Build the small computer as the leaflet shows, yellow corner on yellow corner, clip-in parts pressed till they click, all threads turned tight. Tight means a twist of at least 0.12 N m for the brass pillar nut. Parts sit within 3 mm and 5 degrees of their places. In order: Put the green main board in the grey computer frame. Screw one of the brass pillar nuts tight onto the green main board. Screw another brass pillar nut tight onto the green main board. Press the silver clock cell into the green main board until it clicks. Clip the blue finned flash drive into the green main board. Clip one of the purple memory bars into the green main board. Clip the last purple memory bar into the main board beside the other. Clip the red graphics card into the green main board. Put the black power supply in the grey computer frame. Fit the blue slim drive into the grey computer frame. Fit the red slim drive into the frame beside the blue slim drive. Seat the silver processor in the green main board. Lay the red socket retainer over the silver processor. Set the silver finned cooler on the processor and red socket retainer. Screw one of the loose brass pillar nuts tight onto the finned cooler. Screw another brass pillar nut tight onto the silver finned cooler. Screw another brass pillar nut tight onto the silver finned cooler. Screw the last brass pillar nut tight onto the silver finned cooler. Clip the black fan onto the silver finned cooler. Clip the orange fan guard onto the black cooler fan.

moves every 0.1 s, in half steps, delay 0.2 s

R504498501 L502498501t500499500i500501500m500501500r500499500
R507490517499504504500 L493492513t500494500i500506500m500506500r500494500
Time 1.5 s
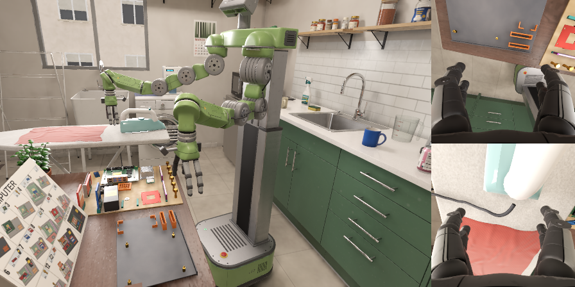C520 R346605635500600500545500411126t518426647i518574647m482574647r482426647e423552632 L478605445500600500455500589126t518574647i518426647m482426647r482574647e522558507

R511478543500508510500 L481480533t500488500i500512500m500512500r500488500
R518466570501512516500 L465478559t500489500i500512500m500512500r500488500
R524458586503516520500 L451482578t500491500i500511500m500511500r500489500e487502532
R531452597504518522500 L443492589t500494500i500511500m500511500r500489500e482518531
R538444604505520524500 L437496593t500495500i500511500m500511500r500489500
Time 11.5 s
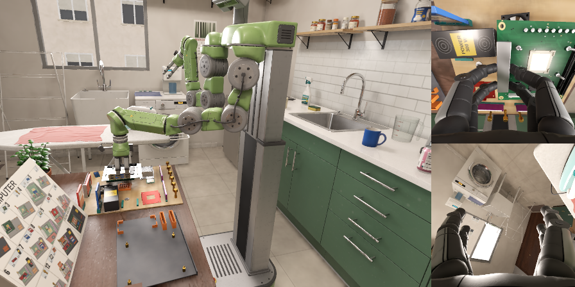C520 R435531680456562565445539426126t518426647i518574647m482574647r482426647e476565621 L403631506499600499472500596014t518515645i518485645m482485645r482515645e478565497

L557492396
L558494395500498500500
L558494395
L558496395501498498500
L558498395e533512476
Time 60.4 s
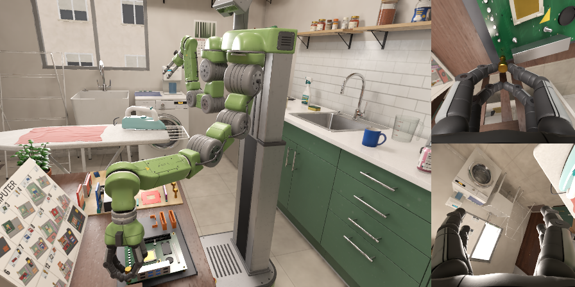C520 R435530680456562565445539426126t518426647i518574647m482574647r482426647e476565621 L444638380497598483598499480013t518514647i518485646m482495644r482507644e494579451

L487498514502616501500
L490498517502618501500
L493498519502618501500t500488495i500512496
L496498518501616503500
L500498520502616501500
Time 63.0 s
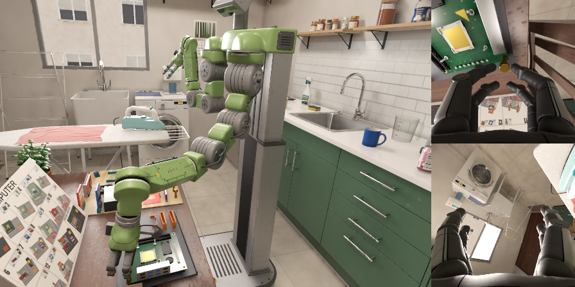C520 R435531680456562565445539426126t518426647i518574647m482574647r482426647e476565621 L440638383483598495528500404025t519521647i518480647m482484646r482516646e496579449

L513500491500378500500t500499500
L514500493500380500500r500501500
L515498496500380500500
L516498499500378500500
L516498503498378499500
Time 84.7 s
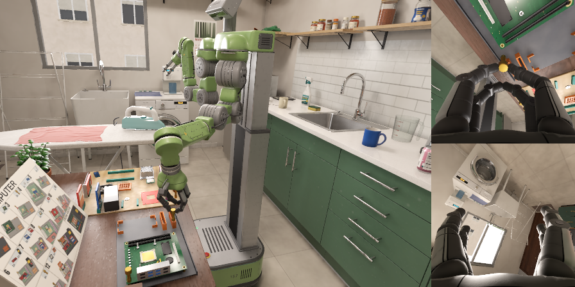C520 R427531724456562565445539426126t518426647i518574647m482574647r482426647e468565664 L468626439504598518403500524013t519514646i518486646m482494643r482506643e500561497

hold
hold
hold
hold
L502510492499490502500
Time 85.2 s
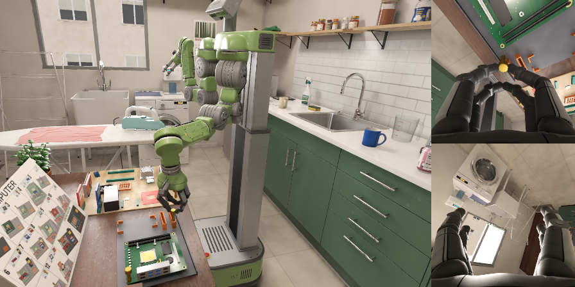C520 R427531724456562565444538426126t518426647i518574647m482574647r482426647e468565664 L468626440504598517403500524013t519514646i518486646m482494643r482506643e500561497

L502520490500482504500
L502528490500482504500
L501532494499486502500
L501528498
L500522500
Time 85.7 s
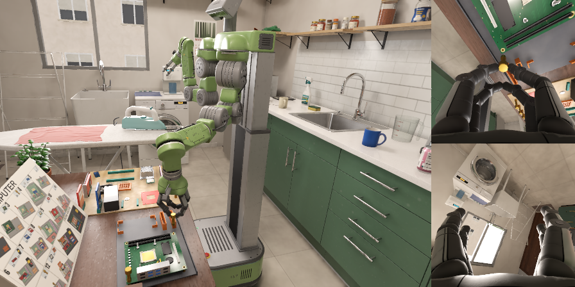C520 R427531724456562565445539426126t518426647i518574647m482574647r482426647e468565664 L468631438501598518401498514013t519514646i518486646m482494643r482506643e500563496

L502512501
hold
hold
hold
L502502501
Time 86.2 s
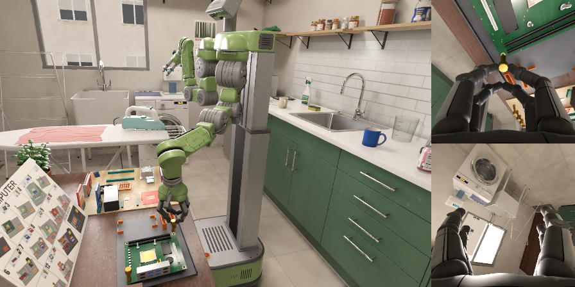C520 R427531724456562565445539426126t518426647i518574647m482574647r482426647e468565664 L468635437500598518401498512013t519514646i518486646m482494643r482506643e500565496

L502504501
L502506501
L500506500
L499504502
L499502502
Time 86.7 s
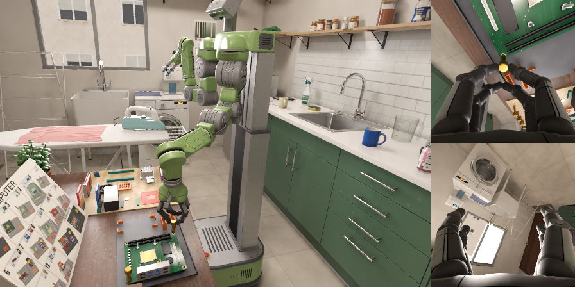C520 R427531724456562565445539426126t518426647i518574647m482574647r482426647e468565664 L468636437500598518401498512013t519514646i518486646m482494643r482506643e500565496

hold
L501500498
L504500497
L507500499
L505500503
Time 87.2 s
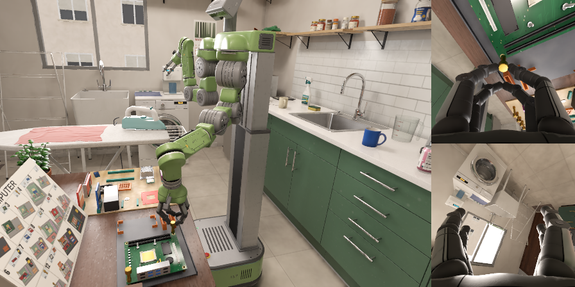C520 R427531724456562565445539426126t518426647i518574647m482574647r482426647e468565664 L468637437500598518401498512013t519514646i518486646m482494643r482506643e500565496

L503500504
L501502503
L500502500
L500502500
L500500500
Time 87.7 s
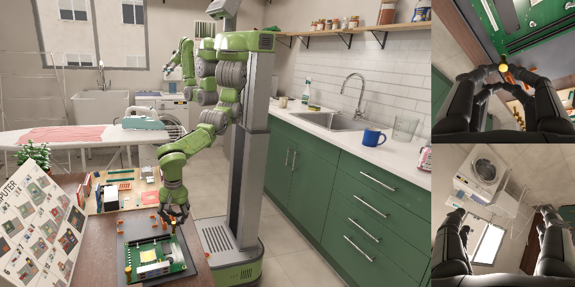C520 R427531724456562565444539426126t518426647i518574647m482574647r482426647e468565664 L468637437500598518401498512013t519514646i518486646m482494643r482506643e500566496

hold
hold
L507500499500548500500
L513502495500598500500
L515502492500622500500
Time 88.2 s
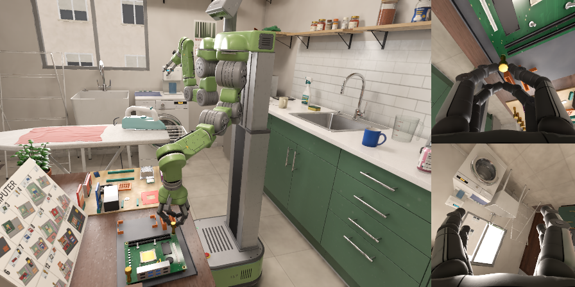C520 R427531724456562565444539426126t518426647i518574647m482574647r482426647e468565664 L469638437502598518403498523013t519514646i518486646m482494643r482506643e500566495

L513500491500624500500
L510500489501624498500
L507500485501624498500
L502500486500624500500
L500500487500624500500
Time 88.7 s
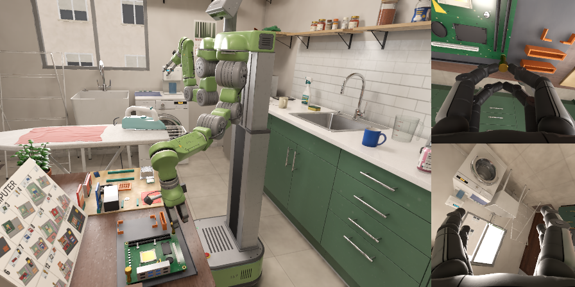C520 R427531724456562565445539426126t518426647i518574647m482574647r482426647e468565664 L472638434517598506476498597012t519514646i518486646m482494643r482506643e498572498

L497500488500622500500
L492500488502624501500
L489500490502624501500
L488500492500624500500
L486500496500624500500
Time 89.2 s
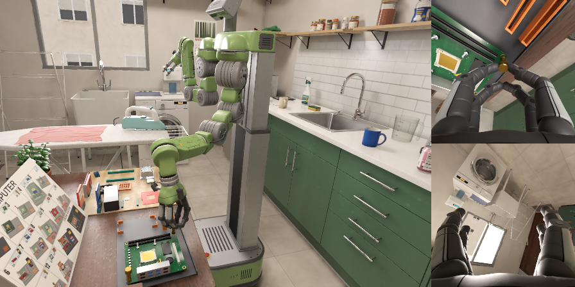C520 R427530724456562565445539426126t518426647i518574647m482574647r482426647e468565664 L470638430513598488576498565012t518514646i518486646m482494643r482506643e501580504

L487500500500624500500
L485500504500624500500
L486500507502624501500
L489500510502624501500
L491500514502624501500
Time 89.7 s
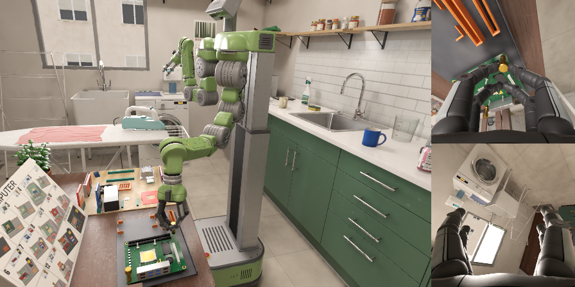C520 R427530724456562565445539426126t518426647i518574647m482574647r482426647e468565664 L466638429495598483592498461012t518514646i518486646m482494643r482506643e504585508

L493500515500622500500
L497500516500624500500
L501500518503624499500
L503500517503624499500
L506500516502622501500
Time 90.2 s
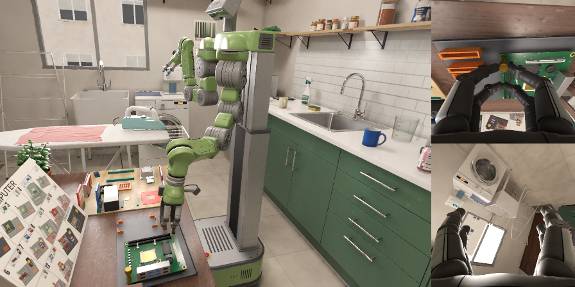C520 R427531724456562565445539426126t518426647i518574647m482574647r482426647e468565664 L463638432483598494518497402012t519515647i518486646m482494643r482506643e505586506

L510500516502622501500
L514500513500624500500
L513500510500616500500
L511500505500574500500
Le494516489
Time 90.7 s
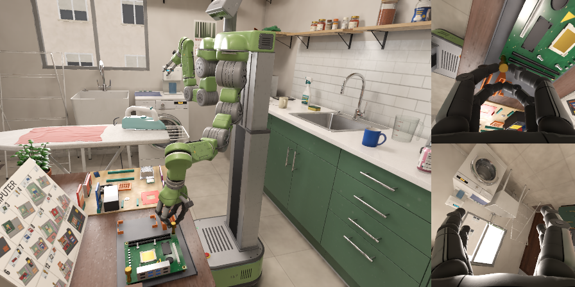C520 R427531724456562565445539426126t518426647i518574647m482574647r482426647e468565664 L465638437489599513415498447012t519515647i518486646m482494643r482506643e502585499

Re501500498 L502500501500504500500e496518494
L502500501i500512495
hold
hold
Lt500492498i500509497m500504499r500497499
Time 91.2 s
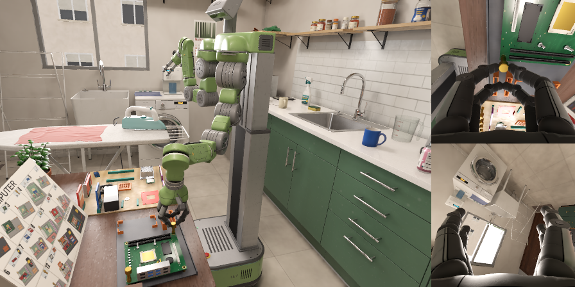C520 R427531724456562565445539426126t518426647i518574647m482574647r482426647e468565664 L466638437491599515409498459012t519515646i518486646m482494643r482506643e502587498

L500502500500490500500t500497499i500503499m500501499r500499499
L497502496500452500500t500501500i500499500m500499500r500501500
L493502492500410500500t500502500i500499500r500501500
L492502489500386500500t500502500i500498500m500498500r500502500
L492498488500382500500t500502500i500498500m500497500r500503500
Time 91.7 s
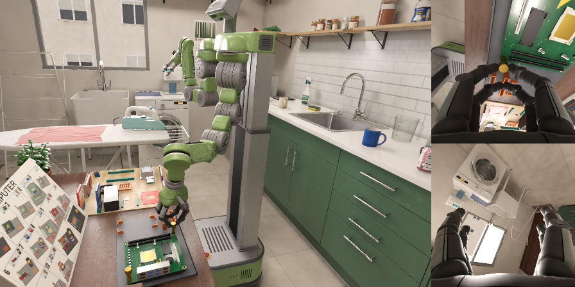C520 R427531724456562565445539426126t518426647i518574647m482574647r482426647e468565664 L465638436487599511427498432016t518517647i518485647m482492643r482507644e503587499

L497498488499384502500t500503500i500497500m500497500r500503500
L500498487499384502500t500502500m500494502r500506502
L502498486499382502500m500493502r500507502
L504498486498384499500m500493502r500507502
L508500488498384499500m500495502r500505502
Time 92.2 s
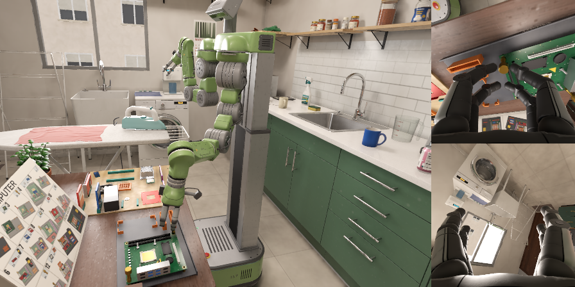C520 R427531724456562565445539426126t518426647i518574647m482574647r482426647e468565664 L464638432484598494523498403022t518519647i518481647m482487645r482513645e505588505

L510500489500384500500r500504501
L513498491499382502500m500498501
L516500494499382502500
L515500496500384500500
L514498498500384500500
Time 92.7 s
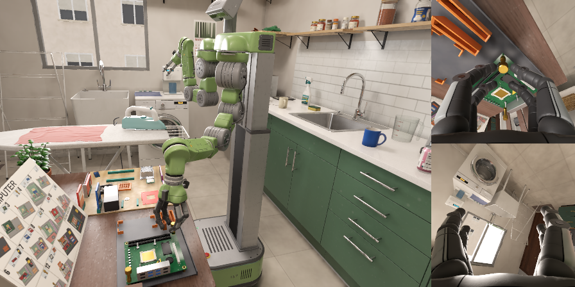C520 R427531724456562565445539426126t518426647i518574647m482574647r482426647e468565664 L466638429495598483592498461022t518519647i518481647m482482647r482519646e504587508

L515498500498382499500
L515500505498382499500
L514498509500382500500
L513498510499382502500
L511498514500384500500
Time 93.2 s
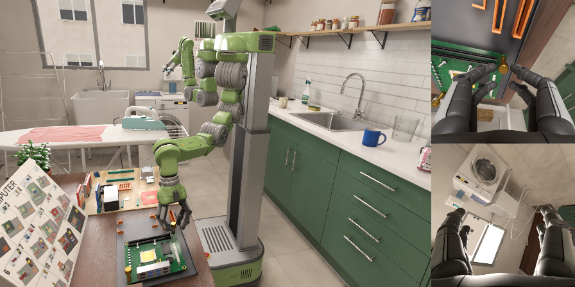C520 R427531724456562565445539426126t518426647i518574647m482574647r482426647e468565664 L470638430514598488573498568022t518519647i518481647m482481647r482519646e500580504

L509498513500384500500
L505498513500382500500
L500500513498382499500
L498498514500382500500
L495498515499382502500
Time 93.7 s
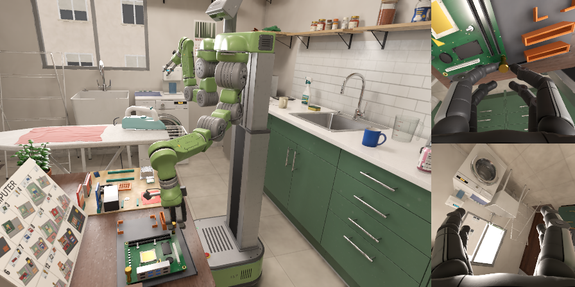C520 R427531724456562565445539426126t518426647i518574647m482574647r482426647e468565664 L472638433518598504488498599022t518519647i518481647m482481647r482519646e498573499

L492498512499382502500
L490500511500384500500
L489498506500384500500
L488498503500390500500
L493500501500428500500
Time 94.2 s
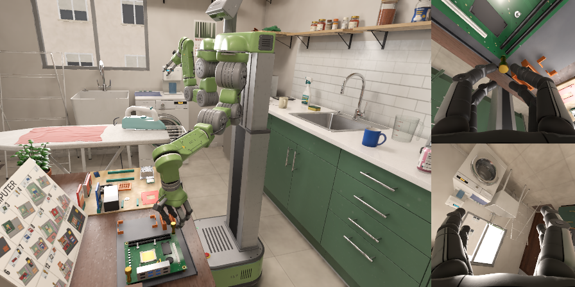C520 R427531724456562565444539426126t518426647i518574647m482574647r482426647e468565664 L469638437504598517404499529022t518519647i518481647m482481647r482519646e499564495

hold
L502498501
hold
Lt500496500i500503500m500503500r500498500
Lt500494500i500505500m500505500r500495500
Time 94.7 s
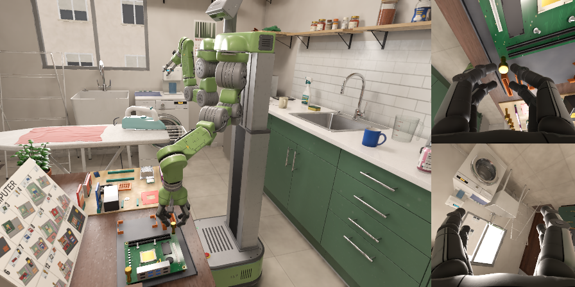C520 R427531724456562565445539426126t518426647i518574647m482574647r482426647e468565664 L468638437498598518400499498022t518519647i518481647m482481647r482519646e500562495

L502500501500502500500t500494500i500505500m500505500
Li500505500m500505500r500495500e503512504
L502500501500504500500t500500499i500501500m500505500r500495500
L504500502t500496498i500505498m500503499r500497499
L504500500500510500500t500492497i500510496m500507497r500494497
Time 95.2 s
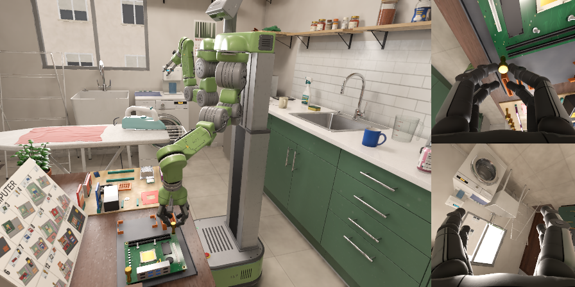C520 R427531724456562565445539426126t518426647i518574647m482574647r482426647e468565664 L468638437499598518400499500015t518515647i518484647m482487647r482513647e500563495

L509500500500548500500t500488496i500514494m500510495r500490495
L512498497500590500500
L515498496500612500500m500506497
L514498493500616500500
L511498490500616500500
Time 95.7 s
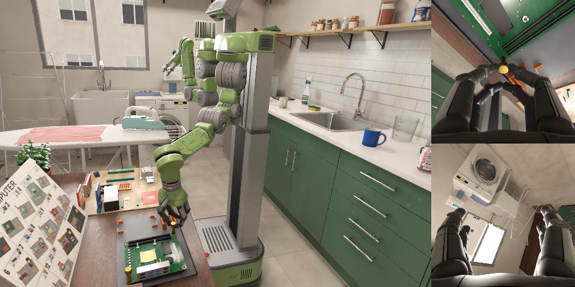C520 R427531724456562565445539426126t518426647i518574647m482574647r482426647e468565664 L469638437506598517409499542012t519514647i518486646m482494644r482507643e499564495

L510498487500616500500
R504500502 L509498486500616500500
L505498485500618500500
L500498485500618500500
L498498486500616500500
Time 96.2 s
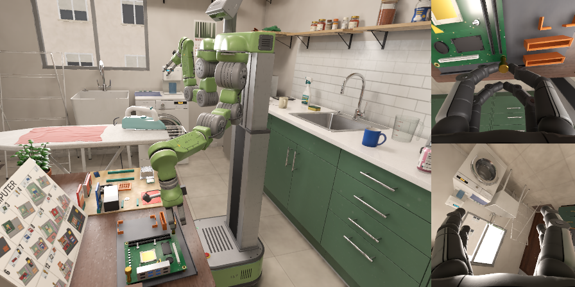C520 R427531724456562565445539426126t518426647i518574647m482574647r482426647e468565664 L472638433518598502501498600012t519514647i518486646m482494644r482507643e498571499

L495498487500616500500
L492498488500616500500
L491498491500618500500
L490498493500618500500
L488498497500618500500
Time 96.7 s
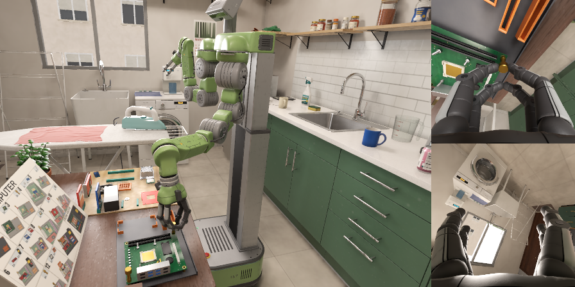C520 R427531724456562565444539426126t518426647i518574647m482574647r482426647e468565664 L470638430512598487581498559012t519514647i518486646m482494644r482507643e500577504

L487498499500616500500
L486498502500616500500
L487498505502618501500
L489498508502618501500
L490498511500618500500
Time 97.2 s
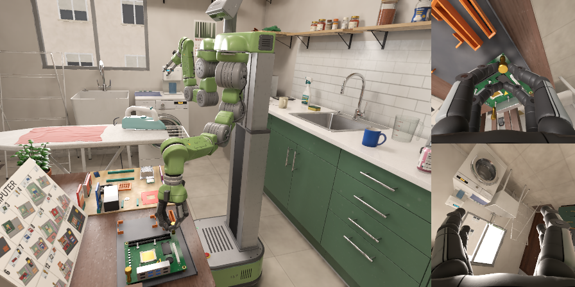C520 R427531724456562565445539426126t518426647i518574647m482574647r482426647e468565664 L466638429493598484587498450012t519514647i518485647m482494644r482507643e505583508

L494498513500616500500
L498498514500618500500
L500498515500618500500
L502498514501616498500
L507498514501616498500
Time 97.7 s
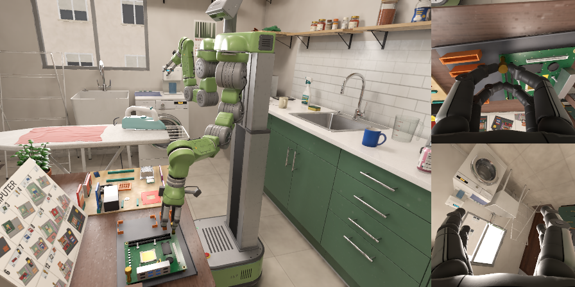C520 R427531724456562565445539426126t518426647i518574647m482574647r482426647e468565664 L464638433483598498500498400012t519514647i518485647m482494644r482507643e505584505

L509498513502618501500
L512498512502618501500
L513498510500608500500
L511498505500570500500
L505498503
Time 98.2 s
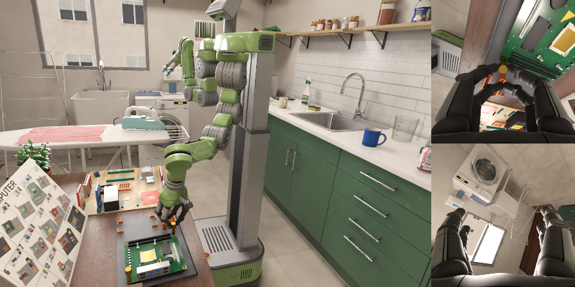C520 R427531724456562565445539426126t518426647i518574647m482574647r482426647e468565664 L465638436489598514414498448012t519514647i518485647m482494644r482507643e502583498

hold
hold
Lt500495498i500507498m500502499r500498499
L502498501500490500500t500499500i500500501m500501500r500499500
L496498498500452500500t500501500i500499500m500499500r500501500
L494498495498410499500t500501500i500498500m500498500r500502500
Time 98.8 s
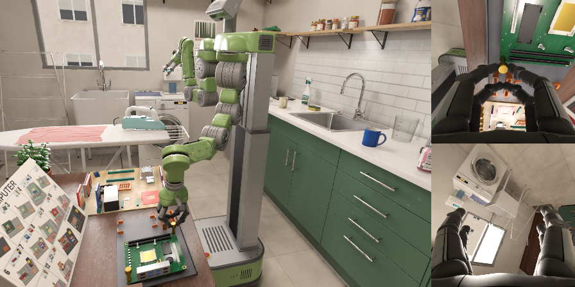C520 R427531724456562565444539426126t518426647i518574647m482574647r482426647e468565664 L466638437491598515409498459013t519514647i518485647m482494644r482507644e502583498

L493500492498388499500t500502499i500498499m500498500r500503500
L494500489500382500500t500502499i500497499m500497500r500503500
L495498487499382502500t500504499m500492501r500506501
L498498486499384502500m500491502r500507502
L500498485500384500500t500502500m500492502r500507502
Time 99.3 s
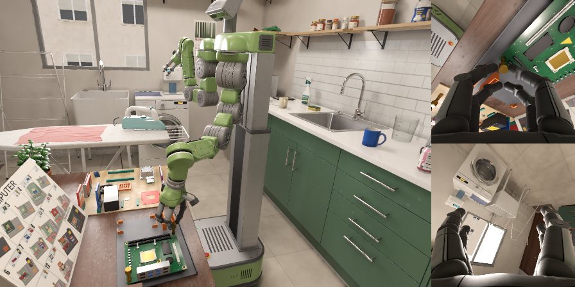C520 R427531724456562565444539426126t518426647i518574647m482574647r482426647e468565664 L464638434483599504471499404019t519517647i518482646m482491644r482510644e505583503

L504498486500384500500m500495502r500505502
L508500488498382499500t500499500m500497501r500503501
L511500490498382499500
L513498491497384501500r500501500
L514498493499384502500
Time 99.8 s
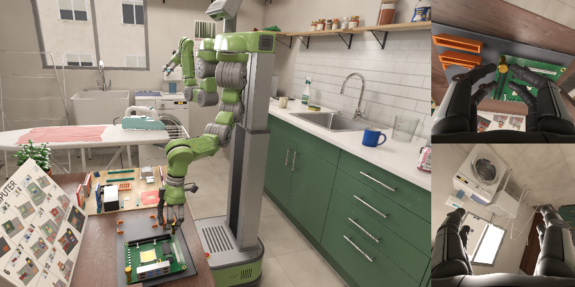C520 R427531724456562565445539426126t518426647i518574647m482574647r482426647e468565664 L464638430488599488560498420023t519520647i518481646m482482646r482518646e505583507

L515498496500382500500
L516498499500382500500
L516500503500382500500
L515500505498384499500
L514498509498384499500
